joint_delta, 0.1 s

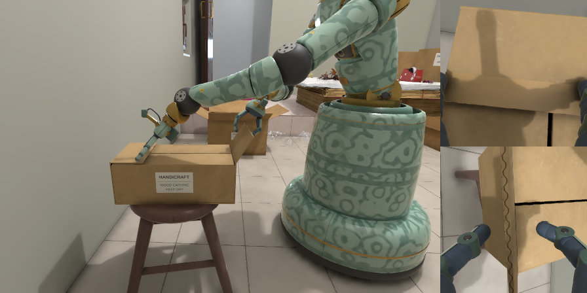R joints 53 -2 -69 94 9 -74 64, 416 173 441, 44 41 -80, 86 7 51, 30, tips 0 -21 97, 0 20 97. L joints 75 25 -63 45 30 -37 131, 674 238 402, 67 12 -74, 13 -99 -4, 83, tips 0 50 97, 0 -50 97. Torso joints 5. Camera 460 829 613, 3 -95 -31, -100 -4 2

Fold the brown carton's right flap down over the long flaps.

R517497517503523484488501i500500500 L500498498497497499500500t500500499i500501500
